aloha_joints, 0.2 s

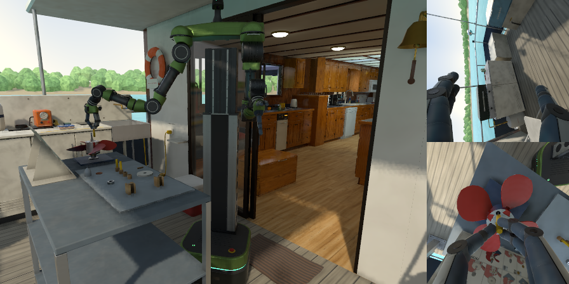R joints 71 24 88 -13 -75 -160, 247 -778 221, 0 2 -100, 3 100 2, 2, tips 0 -11 145, 12 7 147, -12 9 147. L joints 13 -14 140 0 -98 0, 495 312 332, 91 20 -37, -36 -8 -93, 126, tips 0 75 145, 12 -74 147, -12 -74 147. Torso joints 798. Base. Camera 1697 360 456, -96 -22 -20, -23 97 0
[0.219, -0.250, 2.450, -0.001, -1.703, -0.001, 1.00, 0.000, 0.075, 0.145, 0.012, -0.074, 0.147, -0.012, -0.074, 0.147, 1.240, 0.419, 1.534, -0.230, -1.315, -2.792, 0.02, 0.000, -0.011, 0.145, 0.012, 0.007, 0.147, -0.012, 0.009, 0.147, 0.798, 0.000, 0.000, 0.000]

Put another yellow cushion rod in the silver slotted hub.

[0.219, -0.250, 2.450, -0.001, -1.704, -0.001, 1.00, 0.000, 0.075, 0.145, 0.012, -0.074, 0.147, -0.012, -0.074, 0.147, 1.241, 0.406, 1.508, -0.234, -1.268, -2.782, 0.00, 0.000, -0.009, 0.145, 0.012, 0.006, 0.146, -0.012, 0.008, 0.146, 0.798, 0.000, 0.000, 0.000]
